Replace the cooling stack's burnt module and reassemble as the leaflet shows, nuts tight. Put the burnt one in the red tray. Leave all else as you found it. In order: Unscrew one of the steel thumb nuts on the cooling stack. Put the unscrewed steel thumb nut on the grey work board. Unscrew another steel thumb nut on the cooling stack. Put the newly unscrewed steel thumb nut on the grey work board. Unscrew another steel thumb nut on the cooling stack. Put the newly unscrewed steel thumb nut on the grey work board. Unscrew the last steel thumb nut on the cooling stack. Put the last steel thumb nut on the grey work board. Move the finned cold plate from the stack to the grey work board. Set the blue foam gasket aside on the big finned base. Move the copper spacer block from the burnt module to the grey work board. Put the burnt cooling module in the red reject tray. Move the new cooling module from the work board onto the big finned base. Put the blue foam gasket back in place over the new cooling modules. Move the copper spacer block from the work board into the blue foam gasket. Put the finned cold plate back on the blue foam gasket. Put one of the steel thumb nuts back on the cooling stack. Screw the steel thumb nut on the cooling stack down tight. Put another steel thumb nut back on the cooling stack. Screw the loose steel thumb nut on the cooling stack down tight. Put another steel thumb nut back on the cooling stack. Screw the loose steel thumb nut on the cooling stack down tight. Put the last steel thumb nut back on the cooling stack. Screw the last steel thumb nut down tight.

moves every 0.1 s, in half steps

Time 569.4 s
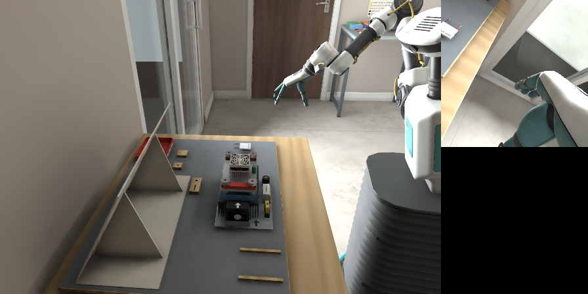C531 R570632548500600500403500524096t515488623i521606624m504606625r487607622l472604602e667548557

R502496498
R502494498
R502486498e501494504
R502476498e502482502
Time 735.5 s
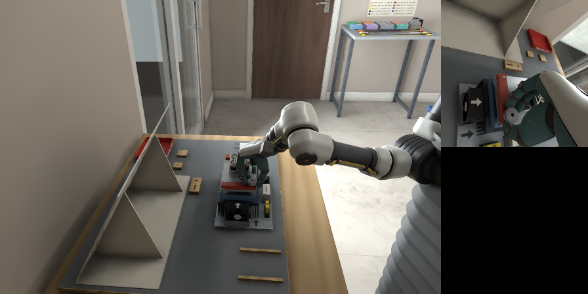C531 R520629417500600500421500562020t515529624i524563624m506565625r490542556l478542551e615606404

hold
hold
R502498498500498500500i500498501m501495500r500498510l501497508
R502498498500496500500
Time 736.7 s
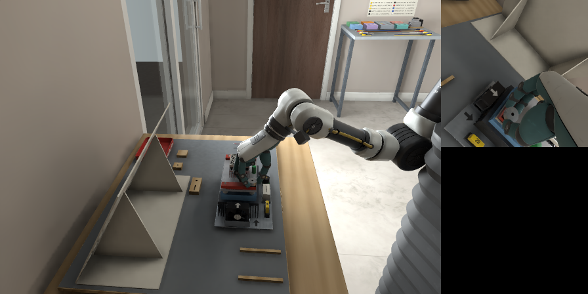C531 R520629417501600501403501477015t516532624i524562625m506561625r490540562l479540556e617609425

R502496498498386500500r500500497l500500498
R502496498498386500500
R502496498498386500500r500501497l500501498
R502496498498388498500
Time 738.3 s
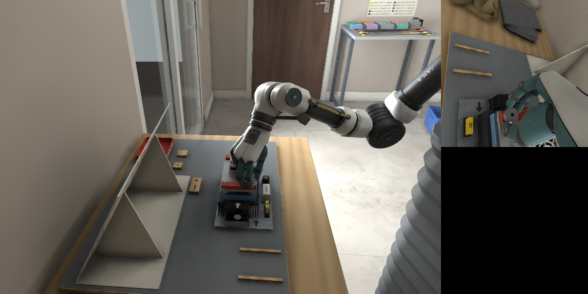C531 R520629417501600500431500427021t515528624i524564625m506564625r490541557l478541552e610604439

R502498498502598502500m500501500r500500502l500500501
R502498498502596502500r500500503l500500502
R502498498502596500500i500501500m500502500r500499503l501498505
R502496498502598500500l501499503
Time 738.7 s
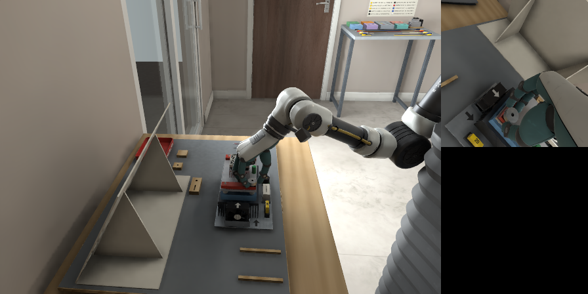C531 R520629417501600499401500489022t515528624i524565625m506565625r490541560l478541554e617609422

R502496498502598500500r500498504
R500496498504596499500i500501500l500500502
R500498498504594499500r500500502
R502496498504566501500r500500502
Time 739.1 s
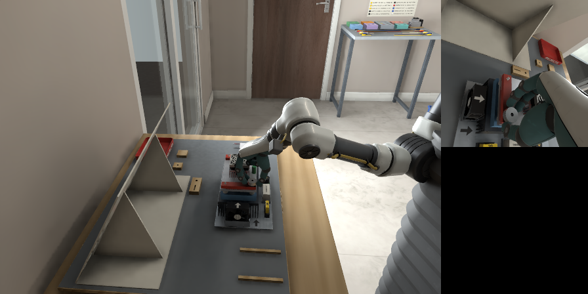C531 R520629417500600499416501555023t515528624i524566625m506566625r490539563l478540557e616607405

R502496498502528500500l500500502
Rr500500502
hold
Rt500504500i500498500m501497500r500501501l501499501
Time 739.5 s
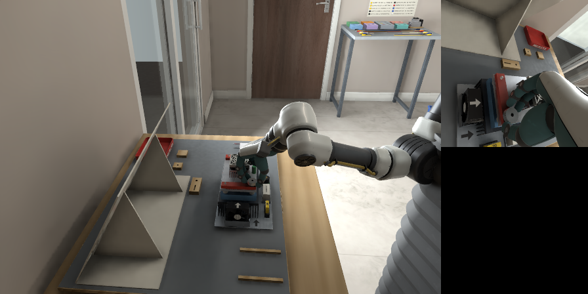C531 R520629417500600500424501565023t515528624i524566625m506566625r490539565l478540559e614606403

Rt500505500i500496500m501495500r500501501
R502498498502498500500t500505500
R502498498500496500500t500499500i500496500m500496500
R502498498500492500500t500503499i500501500m499498499
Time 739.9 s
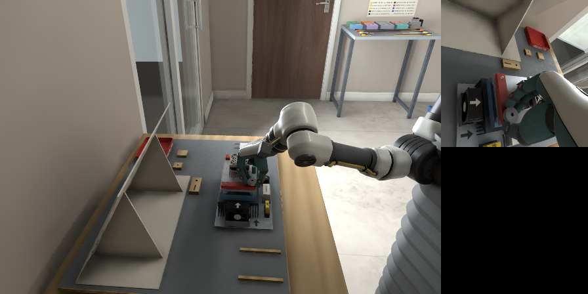C531 R520629417501600500423500564018t515530625i524563625m507563626r490540566l479539560e615606403

R502498500500458500500t501509497i499498499m499496498r500500498l500500499
R502498500500418500500t501515495i499496498m499494497r500500497l500500497
R502496500500394502500t501516495i499495498m500494497l501500497
R502496500498388502500t499515496r500500497
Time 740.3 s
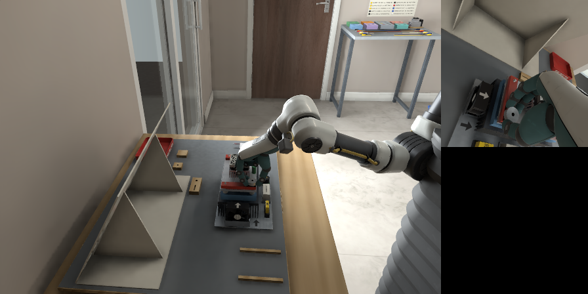C531 R520629417501600501402501520015t517531624i523562624m506562625r490540563l479539557e618609413

R500496500498388500500t499514496r500500497l501501497
R500496500498388500500
R500496498498390500500i499495499m500493498r500500497
R500496498498386500500t498513496r500500497l500500498
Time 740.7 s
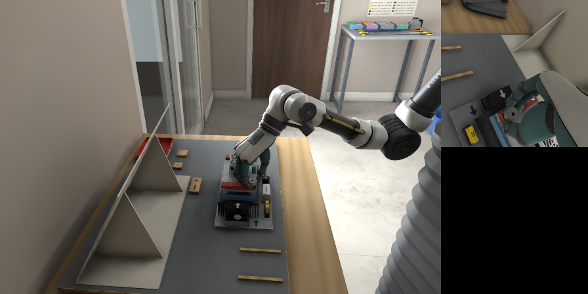C531 R520629417501600501417501444015t516532624i523562624m506562625r491540560l479540554e613607434

R500496498498384500500
R500496498498384500500r499501498l500500498
R500496498498412500500
R499496496498456498500
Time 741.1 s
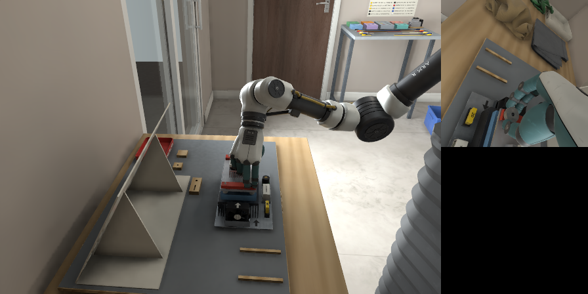C531 R520629417500600501478501402015t516531624i523562625m506562625r490541558l479540552e599598441

Rr500501499l500501499
R502496498
Rt498513496i500496499m500494498
R502496498500502500500t499506499i500498500m500497499
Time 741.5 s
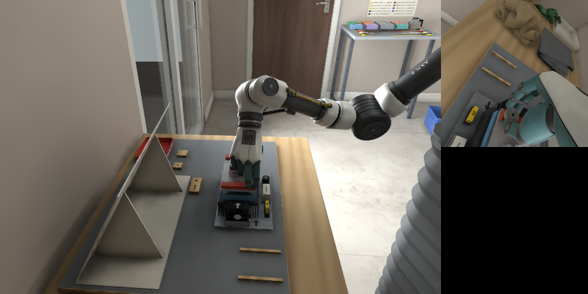C531 R520629417500600500483500401015t516531624i523562625m506562625r490541557l478541551e598597441

R502496498500504500500t500499500i500501500m500500499r500499501l500499501
R502496498500528500500t500498500i500503500m500502500
R502498498502564500500t500498500m500503500
R502498498502588502500i500502500m500502500
